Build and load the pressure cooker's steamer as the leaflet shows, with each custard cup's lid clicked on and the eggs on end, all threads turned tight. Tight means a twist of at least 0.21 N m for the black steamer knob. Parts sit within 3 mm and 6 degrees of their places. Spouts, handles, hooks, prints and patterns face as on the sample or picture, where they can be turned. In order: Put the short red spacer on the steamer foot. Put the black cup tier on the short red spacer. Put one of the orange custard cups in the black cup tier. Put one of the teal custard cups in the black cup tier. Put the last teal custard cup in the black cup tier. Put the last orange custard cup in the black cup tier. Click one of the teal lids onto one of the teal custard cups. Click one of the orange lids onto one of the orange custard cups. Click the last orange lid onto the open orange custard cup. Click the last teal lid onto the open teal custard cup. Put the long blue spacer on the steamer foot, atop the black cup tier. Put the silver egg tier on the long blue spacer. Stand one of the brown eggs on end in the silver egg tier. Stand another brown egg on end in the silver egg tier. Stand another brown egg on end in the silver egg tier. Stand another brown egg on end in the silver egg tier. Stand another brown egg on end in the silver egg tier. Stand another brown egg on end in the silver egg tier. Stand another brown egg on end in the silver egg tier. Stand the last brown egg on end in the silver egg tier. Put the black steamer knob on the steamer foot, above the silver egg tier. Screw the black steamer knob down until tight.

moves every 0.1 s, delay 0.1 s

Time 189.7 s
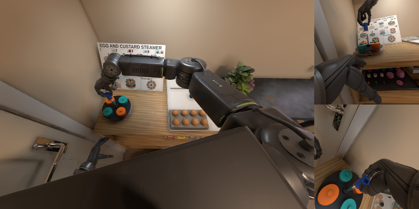C560 R433614330500600500400500494020t513523604i520555606m505556605r491536547l482535543e530569322 L433656270548578540533527409081t513510603i518411604m503410605r489410602l476412586e428596166 E485560

hold
hold
hold
R502504498500501500500
R502510498500503500500
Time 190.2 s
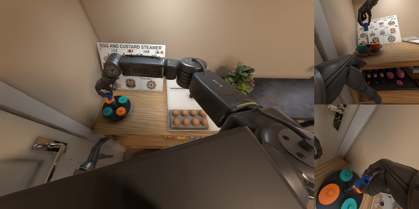C560 R434614330500600500400500494020t513523604i520555606m505556605r491536547l482535543e530569322 L433656270548578540533527409081t513510603i518411604m503410605r489410602l476412586e428596166 E485560

R502515498
R502516499
R501518499
R501521499
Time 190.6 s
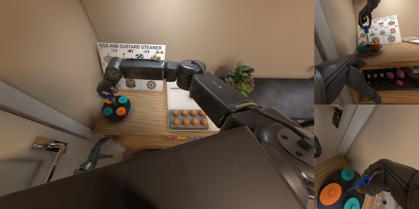C560 R434619329500600499400500496020t513523604i520555606m505556605r491536547l482535543e531572321 L433656270548578540533527409081t513510603i518411604m503410605r489410602l476412586e428596166 E485560

R501526499
R502531499
R501530499
R501526499e497510495
